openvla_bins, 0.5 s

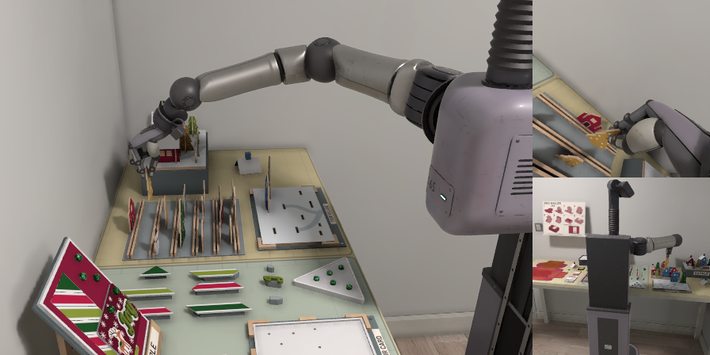R -263 -11 1146, -1 90 43, -100 -4 5, 0, tips 12 32 104, 19 42 105, 5 43 105, -8 35 48. Base. Camera 614, 1 -90 -43

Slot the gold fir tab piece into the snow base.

129 117 123 128 128 128 0 128 128 128 128 128 128 128 128 128 128 129 127 128 128 128
